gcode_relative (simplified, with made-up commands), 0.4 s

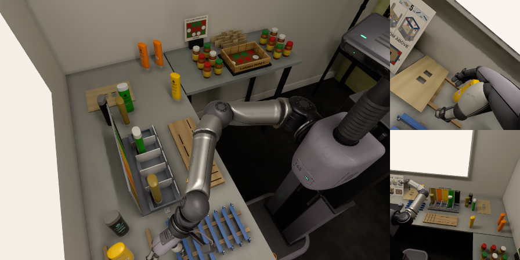R 613 69 214, 1 26 -97, 100 -2 0, 58, tips 12 4 104, 20 74 105, 5 74 105, -8 34 55. Base. Camera 598 197 955, -24 -55 -80, -93 38 1

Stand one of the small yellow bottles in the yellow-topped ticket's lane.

G91 G1 X-30.8 Y-82.7 Z7.7 A0.0 B0.0 C-15.4 S58.3
M100 (base) 0.1 0.3 0.0
